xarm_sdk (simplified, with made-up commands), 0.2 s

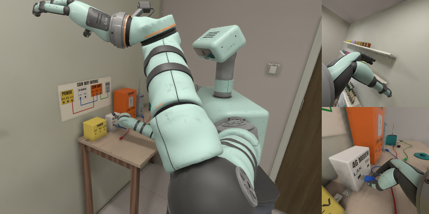R 506 -556 55, 61 -36 -71, -50 -87 1, 3, tips 13 28 104, 13 50 105, 5 38 53. L 472 214 664, 77 -61 -19, -63 -68 -38, 81, tips 13 10 103, 18 -89 104, 3 -89 105. Base. Camera 283 644 641, -5 -94 -33, -100 3 7
right.set_servo_cartesian([506.0, -556.3, 55.5, 179.5, -44.9, -29.5])
right.set_gripper_position(34)
right.move_thumb(12.7, 28.0, 104.3)
right.move_index(13.4, 49.6, 105.4)
right.move_middle(5.5, 38.0, 52.9)
left.set_servo_cartesian([471.9, 214.2, 664.4, -116.3, -64.6, -104.1])
left.set_gripper_position(850)
left.move_thumb(12.7, 10.3, 103.3)
left.move_index(17.8, -89.0, 104.3)
left.move_middle(3.4, -89.5, 105.3)
base.move(0.0, 0.0, 0.0)

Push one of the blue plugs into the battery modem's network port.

right.set_servo_cartesian([510.9, -558.4, 54.9, 179.5, -44.8, -29.5])
right.set_gripper_position(0)
right.move_thumb(14.8, 47.7, 96.6)
right.move_index(16.6, 31.5, 97.5)
right.move_middle(5.5, 38.0, 52.8)
left.set_servo_cartesian([471.9, 214.0, 664.3, -116.3, -64.6, -104.1])
